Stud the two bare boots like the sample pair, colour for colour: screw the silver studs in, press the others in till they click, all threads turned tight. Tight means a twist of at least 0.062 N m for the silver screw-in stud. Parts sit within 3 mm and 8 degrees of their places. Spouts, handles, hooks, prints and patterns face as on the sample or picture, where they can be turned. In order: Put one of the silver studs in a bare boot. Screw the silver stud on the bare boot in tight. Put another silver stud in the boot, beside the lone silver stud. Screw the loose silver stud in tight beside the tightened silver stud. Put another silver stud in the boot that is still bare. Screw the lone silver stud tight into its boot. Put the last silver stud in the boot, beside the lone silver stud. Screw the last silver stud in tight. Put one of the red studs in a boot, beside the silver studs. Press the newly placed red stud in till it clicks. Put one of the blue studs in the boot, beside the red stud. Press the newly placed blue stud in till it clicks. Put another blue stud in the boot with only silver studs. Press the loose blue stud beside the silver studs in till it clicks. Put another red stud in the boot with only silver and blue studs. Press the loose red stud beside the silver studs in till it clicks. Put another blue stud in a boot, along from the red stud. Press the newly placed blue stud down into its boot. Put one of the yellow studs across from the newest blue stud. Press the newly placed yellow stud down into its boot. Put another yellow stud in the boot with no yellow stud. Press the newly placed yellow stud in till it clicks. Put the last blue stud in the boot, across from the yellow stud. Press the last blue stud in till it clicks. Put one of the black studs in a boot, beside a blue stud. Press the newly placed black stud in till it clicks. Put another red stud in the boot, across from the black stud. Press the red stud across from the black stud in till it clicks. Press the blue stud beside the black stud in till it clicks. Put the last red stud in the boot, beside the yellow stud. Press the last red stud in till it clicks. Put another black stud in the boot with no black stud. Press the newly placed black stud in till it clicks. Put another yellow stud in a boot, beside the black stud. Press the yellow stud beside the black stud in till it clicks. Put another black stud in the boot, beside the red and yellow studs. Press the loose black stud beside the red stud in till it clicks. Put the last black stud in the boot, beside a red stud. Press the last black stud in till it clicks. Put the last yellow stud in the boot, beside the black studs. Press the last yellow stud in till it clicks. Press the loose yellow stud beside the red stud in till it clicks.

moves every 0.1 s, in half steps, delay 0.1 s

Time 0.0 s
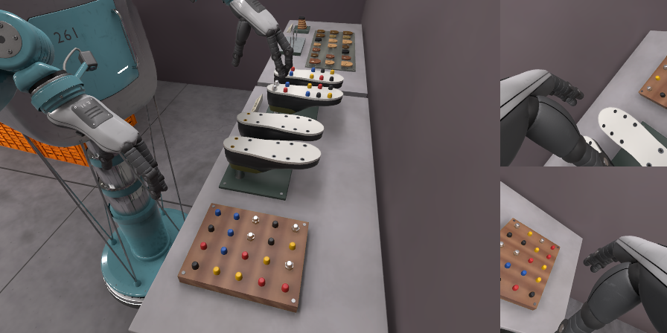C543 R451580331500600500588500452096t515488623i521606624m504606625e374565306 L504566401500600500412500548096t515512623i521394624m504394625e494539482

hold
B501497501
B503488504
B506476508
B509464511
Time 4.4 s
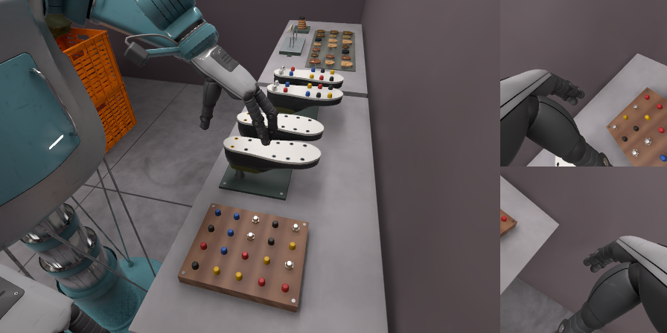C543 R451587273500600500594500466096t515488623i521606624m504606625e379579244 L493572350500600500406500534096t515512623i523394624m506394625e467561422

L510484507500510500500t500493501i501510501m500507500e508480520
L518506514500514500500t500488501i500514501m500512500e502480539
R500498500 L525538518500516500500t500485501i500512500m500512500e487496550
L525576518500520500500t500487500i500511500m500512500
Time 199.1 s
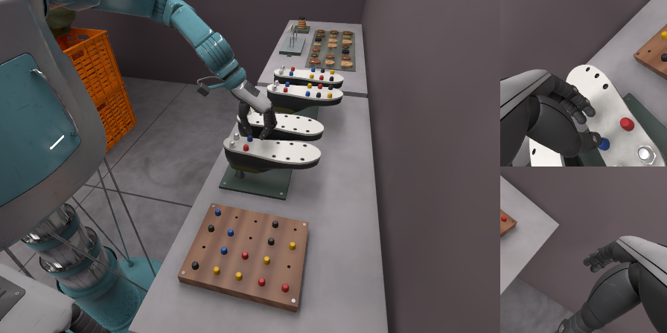C543 R451587273500600500594500466096t515488623i521606624m504606625e379580245 L502611402499600500404499527022t514471624i524435626m507434626e437549469

L453492423500514500500t501501500
L446514414500520500500
L448528415500522500500
L447544417500524500500
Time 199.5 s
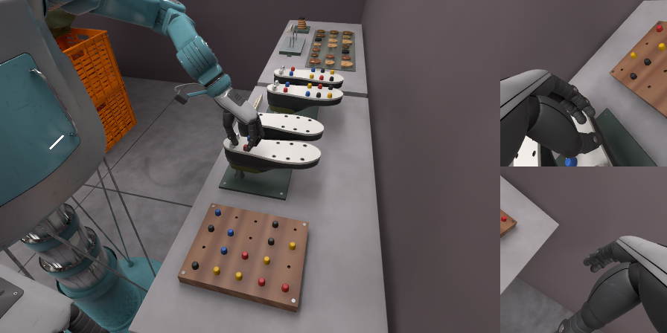C543 R451587273500600500594500466096t515488623i521606624m504606625e379580245 L492611387500600500407500537022t515472624i524435626m507434626e440556464

L451554422500526500500
L455566428500524500500
L460574435500524500500
L466578445500522500500
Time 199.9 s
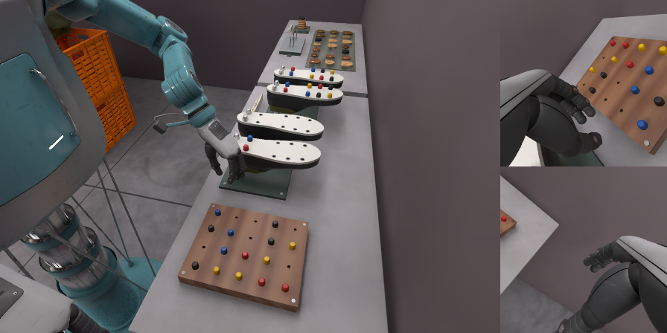C543 R451587273500600500594500466096t515488623i521606624m504606625e379580245 L482623370500600500415500553022t515472624i524435626m507434626e440569455

L473578458500518500500
L482568474
L491554486
L497538494e496508491
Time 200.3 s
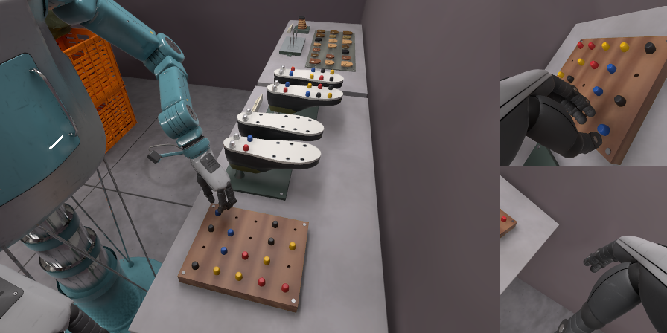C543 R451587273500600500594500466096t515488623i521606624m504606625e379580245 L477638363500600501421500561022t515472624i524435626m507434626e437578447

L498528499e497504496
L501516503
hold
L500500500
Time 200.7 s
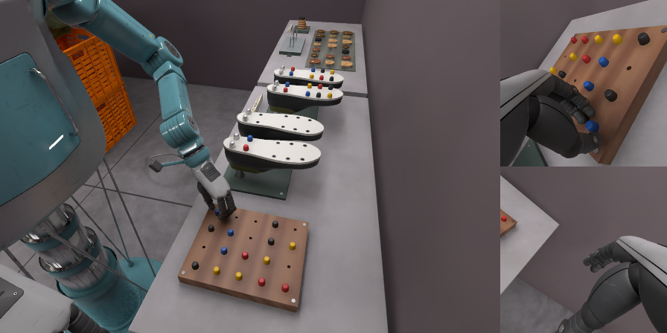C543 R451587273500600500594500466096t515488623i521606624m504606625e379580245 L477643362500600501421500561022t515472624i524435626m507434626e436580445

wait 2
L500502500t500496500i499507499m500506499
L501504498m500506499
Lt500496500i500506500m500505500
Lt500496500i500505500m500504500
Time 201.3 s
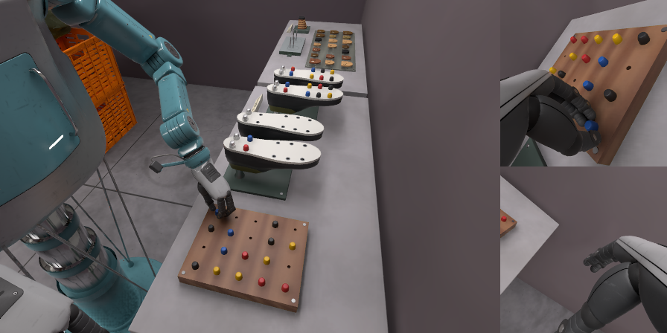C543 R451587273500600500594500466096t515488623i521606624m504606625e379580245 L477643362500600500421500561014t515469624i524441625m507439625e436580445

Lt500496500i500505500m500504500
Lt500498500i500506500m500505500
Li500502500m499500500
Lt501494498i499502499m499501499
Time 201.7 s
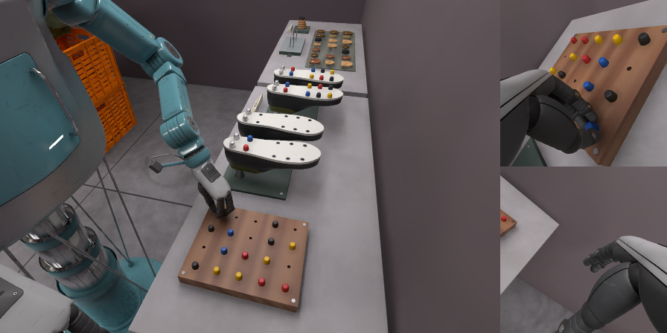C543 R451587273500600500594500466096t515488623i521606624m504606625e379580245 L477643362500600500421500561009t515468625i524444626m507443626e436580445

Lt501492497i499502498
L500500500t501491498i499504499m500504499
L500492500t500495499i499504499m500503499
L499480502
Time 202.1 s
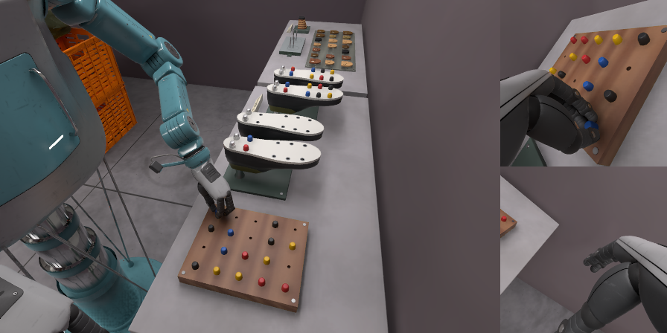C543 R451587273500600500594500466096t515488623i521606624m504606625e379580245 L477643362500600501421500561008t515466624i524443626m506442625e436580445

L503462506
L507444513
L513424527499496502500
L519412544499490502500
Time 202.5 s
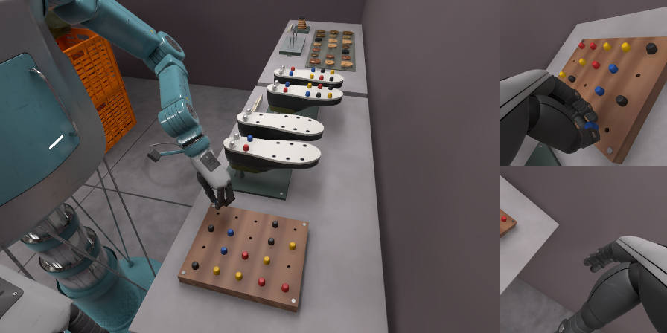C543 R451587273500600500594500466096t515488623i521606624m504606625e379580245 L478634364500600500421500561008t515466624i524444626m506443625e437577448

L524410561500486500500t501494498
L529416570500482500500t501493498i499504498
L533424579500480500500i499505498m500503499
L536434585500480500500
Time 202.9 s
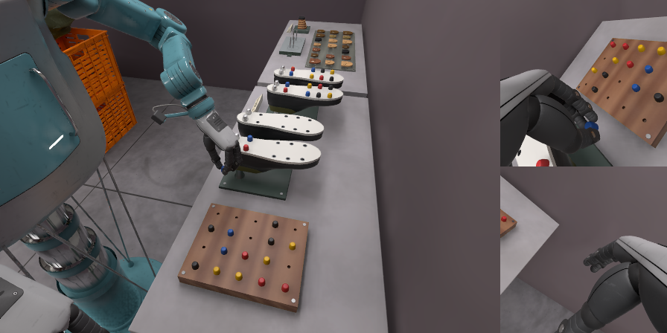C543 R451587273500600500594500466096t515488623i521606624m504606625e379580245 L483615377500600500414500552008t515466624i524444626m506443625e439565458

L539448593500478500500
L540460599500478500500
L543470602500478500500
L545482603502478501500
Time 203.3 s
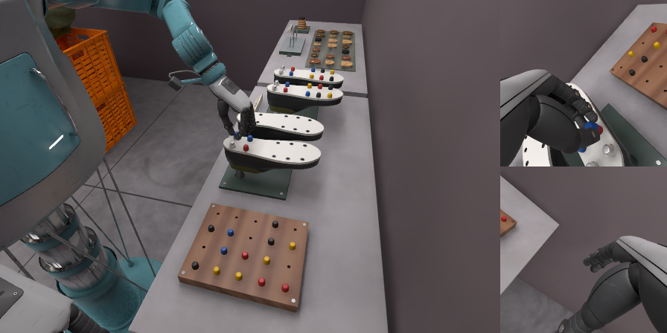C543 R451587273500600500594500466096t515488623i521606624m504606625e379580245 L491605397500600500407500538008t515466624i524444626m506443625e437546470

L545498603502478501500
L543510602500478500500
L537524592500480500500
L530532575500482500500
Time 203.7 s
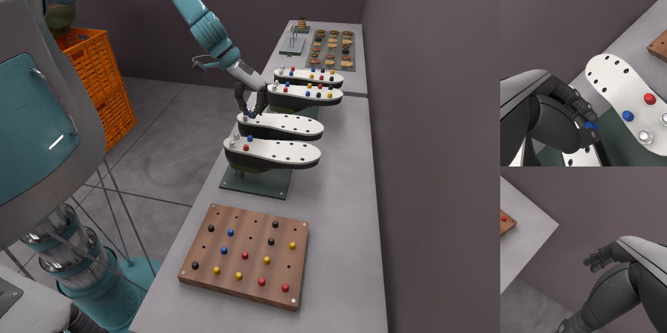C543 R451587273500600500594500466096t515488623i521606624m504606625e379580245 L501606421500600500402500521008t515466624i524444626m506443625e433526476

L520534547501484498500
L510530524501486498500
L502518508
L501506503500496500500
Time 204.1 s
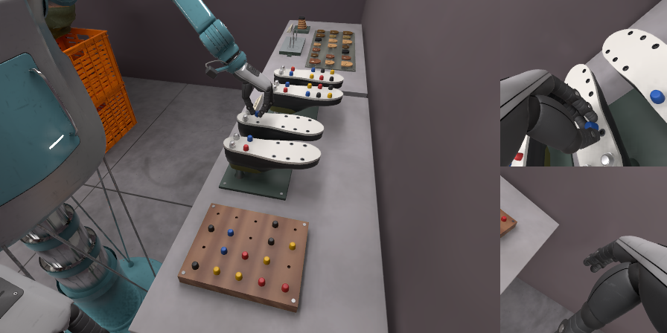C543 R451587273500600500594500466096t515488623i521606624m504606625e379580245 L504611428500600500401500512008t515466624i524444626m506443625e433528475

hold
hold
L501510498
L501520498
